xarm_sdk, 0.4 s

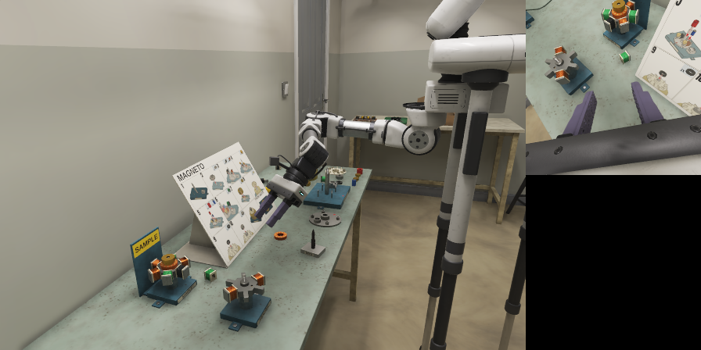R 614 463 150, 43 61 -66, 82 -57 1, 50. Base. Camera 274 1236 551, 38 -87 -31, -92 -39 -4
arm.set_servo_cartesian([614.2, 462.7, 150.3, 179.1, -48.6, 56.0])
arm.set_gripper_position(388)
base.move(0.0, 0.0, 0.0)

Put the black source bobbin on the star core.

arm.set_servo_cartesian([651.5, 352.1, 156.0, 175.7, -46.8, 49.6])
base.move(0.0, 0.1, 0.0)
